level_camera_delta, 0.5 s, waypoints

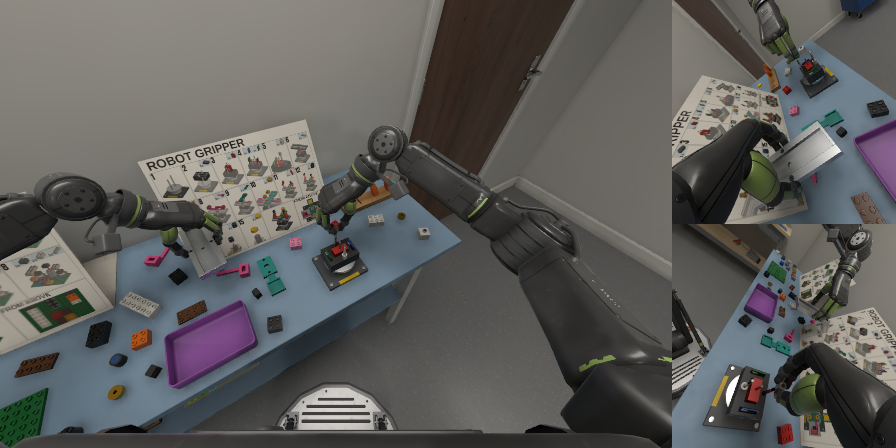R 3 438 371, 0 100 0, -96 0 -26, 3, tips 14 38 124, 23 56 124, 6 57 124, -10 43 56, -22 41 51. L -304 437 317, -1 100 0, -79 -1 -61, 52, tips 16 -14 124, 23 -81 125, 6 -80 126, -10 -43 56, -22 -42 51. Base. Head 0 49. Camera 1401, 0 75 66, 100 0 0

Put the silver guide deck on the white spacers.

R500503501500500500497t502511496i499495498m500495498r500500500l500500500 L500499500500500500485t500466492i500516498m500518495r500500500l500500500 B500500500 E500500
